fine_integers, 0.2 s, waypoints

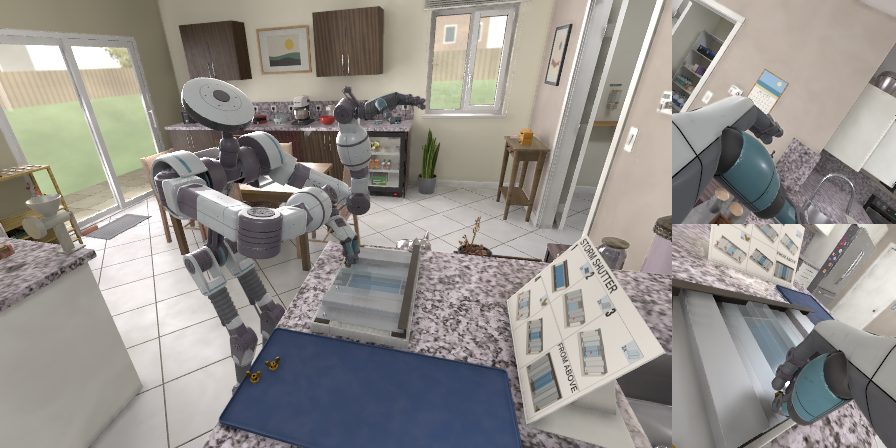R 571 90 68, 14 -6 -99, 85 -51 15, 6, tips 21 45 154, 33 70 155, 9 72 155. L 654 372 564, 91 -35 -24, -42 -85 -33, 119, tips 21 14 152, 30 -130 154, 6 -130 154. Base. Camera 1141 -798 731, -52 74 -44, 83 56 -5
57147,8977,6768,26226,14885,1368,589,2131,4475,15376,3350,7044,15488,885,7163,15484,65392,37250,56353,23078,-8592,19255,11900,2140,1351,15194,2993,-12958,15361,579,-13008,15449,0,0,0

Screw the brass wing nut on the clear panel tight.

57478,8834,6871,28278,9660,847,0,2129,4741,15364,3347,7039,15488,917,6928,15396,65379,37347,56332,23056,-8597,19255,11900,2135,1348,15195,2994,-12954,15362,579,-13005,15450,0,6,2
